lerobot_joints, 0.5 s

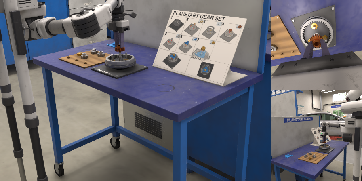R joints 82 96 -76 123 -78 98 -142, 607 -136 126, 0 -1 -100, 8 -100 1, 26. Torso joints 584. Base. Camera -322 -1540 549, 54 75 -37, 80 -60 -4
{"j1.pos": 82.5, "j2.pos": 96.2, "j3.pos": -76.3, "j4.pos": 123.3, "j5.pos": -77.6, "j6.pos": 97.9, "j7.pos": -142.5, "grip.pos": 23, "t1.pos": 584.5, "forward.pos": 0.0, "left.pos": 0.0, "turn_left.pos": 0.0}

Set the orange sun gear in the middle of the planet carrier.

{"j1.pos": 82.8, "j2.pos": 94.3, "j3.pos": -79.6, "j4.pos": 124.4, "j5.pos": -80.9, "j6.pos": 96.0, "j7.pos": -142.1, "grip.pos": 12, "t1.pos": 584.5, "forward.pos": 0.0, "left.pos": -0.1, "turn_left.pos": 0.0}
